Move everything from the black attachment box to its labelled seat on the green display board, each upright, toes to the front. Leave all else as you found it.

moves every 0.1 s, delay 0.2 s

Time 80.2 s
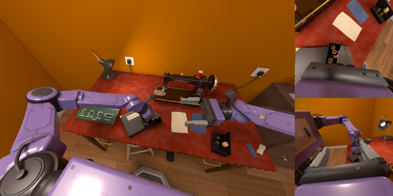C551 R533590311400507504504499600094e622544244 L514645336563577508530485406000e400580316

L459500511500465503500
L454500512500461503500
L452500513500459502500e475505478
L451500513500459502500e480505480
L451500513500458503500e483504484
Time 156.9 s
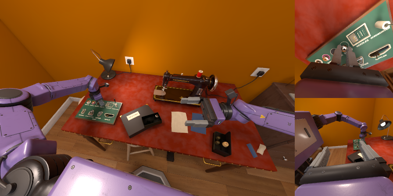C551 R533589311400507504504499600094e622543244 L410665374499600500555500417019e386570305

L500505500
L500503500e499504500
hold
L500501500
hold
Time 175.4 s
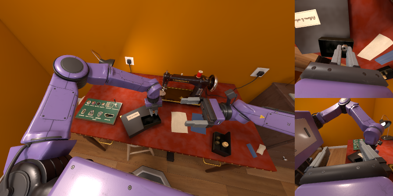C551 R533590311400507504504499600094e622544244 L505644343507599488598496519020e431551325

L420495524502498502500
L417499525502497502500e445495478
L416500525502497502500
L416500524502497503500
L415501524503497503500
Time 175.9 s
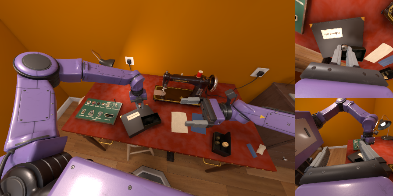C551 R534589311400507504504499600094e622544244 L480641352506599490597496522020e410548317

L415501525
L415501525503498502500
L415501525502497503500
L415501525503497503500
L414501525502497503500
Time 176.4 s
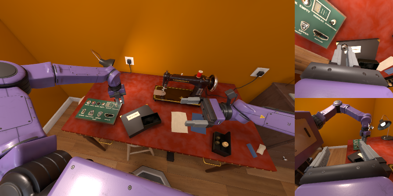C551 R533589311400507504504499600094e622543244 L448641361504600494597498525020e393550307

L415501525503497503500
L417505524
L423511522502498502500
L439523518502498502500
L457535512
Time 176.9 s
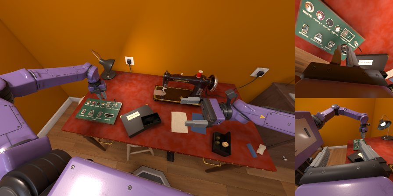C551 R533589311400507504504499600094e622543244 L416641371502600497596499529020e385555300

L475543507
L488545503
L495539501
L498531500
L499520500
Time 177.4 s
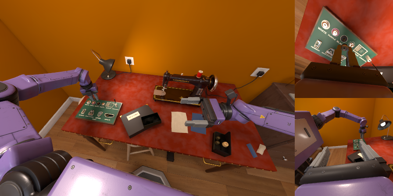C551 R533589311400507504504499600094e622543244 L402655374501600498595500530020e386561303

L500512500
hold
hold
hold
hold
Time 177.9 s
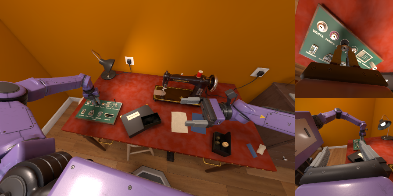C551 R533589311400507504504499600094e622543244 L402662374500600499595500530020e387563305

hold
L500501500
L500503501
L500505501
L500506501
L500507500
L500507500
L500507500
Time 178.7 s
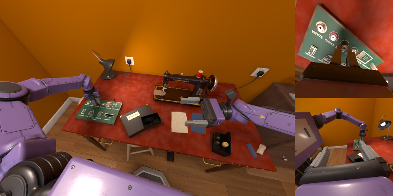C551 R533589311400507504504499600094e622543244 L402663375500600498595500530020e388564306

L500507500
L500506500
L500505500
hold
hold
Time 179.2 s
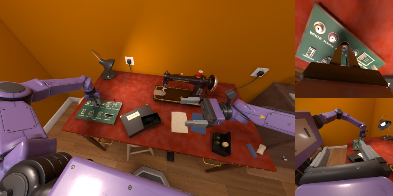C551 R533589311400507504504499600094e622543244 L402666375500600499595500530020e388565307

L500501500
hold
hold
hold
L500500500500500500510
L500500500500500500507
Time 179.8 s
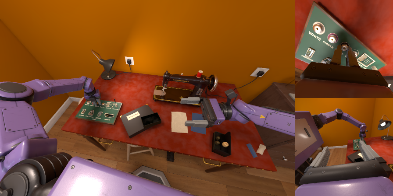C551 R533589311400507504504499600094e622543244 L402667375500600499595500530020e389565307

hold
hold
L500498500
L500489499
L500478499
L500465500
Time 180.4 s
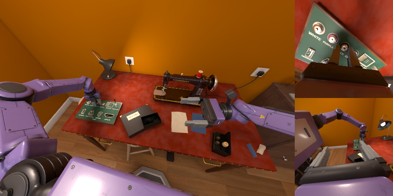C551 R533589311400507504504499600094e622543244 L402667375500600499595500530027e388565307

L501456500
L500452500
L500453500
L500461500
L500472500
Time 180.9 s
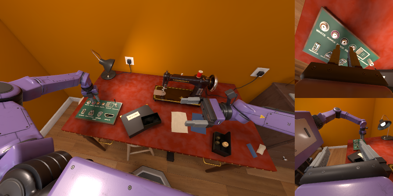C551 R533589311400507504504499600094e622543244 L402652375501600499595500530027e385559302

L500483500
L500491500
hold
hold
hold
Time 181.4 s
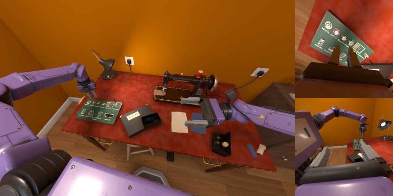C551 R533589311400507504504499600094e622543244 L402643375501600499595500530027e384557300

hold
hold
hold
hold
hold
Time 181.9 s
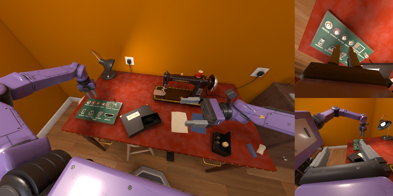C551 R533589311400507504504499600094e622543244 L402643375500600499595500530027e384557300

hold
hold
hold
hold
hold
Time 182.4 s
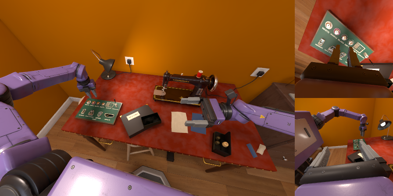C551 R533589311400507504504499600094e622543244 L402643375500600499595500530027e384557300

done
